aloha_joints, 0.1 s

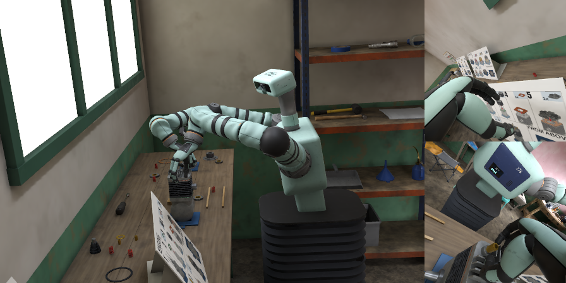R joints 113 28 -89 56 -78 127 27, 480 -4 221, 0 0 -100, -94 33 0, 13, tips 14 22 91, 14 58 92, 6 37 63. L joints 151 96 -120 116 -141 122 -124, 447 398 332, 9 2 -100, -49 -87 -6, 44, tips 13 -10 105, 18 -67 105, 4 -68 105. Torso joints 227. Base. Camera 225 1892 886, 7 -96 -28, -100 -5 -7
[2.642, 1.676, -2.102, 2.019, -2.463, 2.123, -2.157, 0.55, 0.013, -0.010, 0.105, 0.018, -0.067, 0.105, 0.004, -0.068, 0.105, 1.978, 0.487, -1.554, 0.970, -1.369, 2.214, 0.469, 0.16, 0.014, 0.022, 0.091, 0.014, 0.058, 0.092, 0.006, 0.037, 0.063, 0.227, 0.000, 0.000, 0.000]

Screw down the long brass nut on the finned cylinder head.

[2.640, 1.678, -2.103, 2.018, -2.463, 2.120, -2.158, 0.55, 0.013, -0.010, 0.105, 0.018, -0.067, 0.105, 0.004, -0.067, 0.105, 2.101, 0.323, -1.804, 0.801, -1.552, 2.580, -0.288, 0.16, 0.014, 0.022, 0.091, 0.014, 0.057, 0.092, 0.005, 0.037, 0.062, 0.227, 0.000, 0.000, 0.000]
